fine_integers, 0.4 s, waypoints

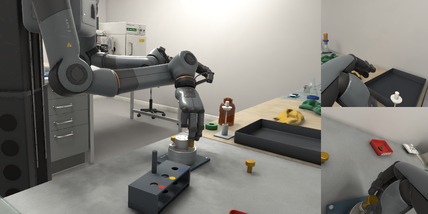R 471 -214 96, 1 0 -100, 8 -100 0, 18, tips 17 29 124, 25 63 125, 6 64 125, -14 43 56. L 542 152 216, 43 -64 -64, -90 -29 -32, 96, tips 17 13 122, 29 -106 123, 6 -107 125, -18 -107 121. Base. Camera 342 -971 337, 4 98 -21, 100 -3 4
47093,-21408,9592,31371,1323,118,1820,1662,2883,12361,2498,6325,12460,560,6382,12491,-1360,4330,5620,54160,15207,21556,20185,-17191,12046,9600,1684,1263,12196,2906,-10595,12350,560,-10687,12460,-1799,-10704,12098,0,0,0

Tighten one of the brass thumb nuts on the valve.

47014,-21316,9584,29629,10397,115,2473,1694,2506,12359,2512,6770,12462,560,6797,12499,-1341,4337,5615,54142,15198,21566,20186,-17194,12049,9600,1683,1261,12197,2905,-10594,12350,560,-10686,12460,-1800,-10705,12098,-4,-1,5
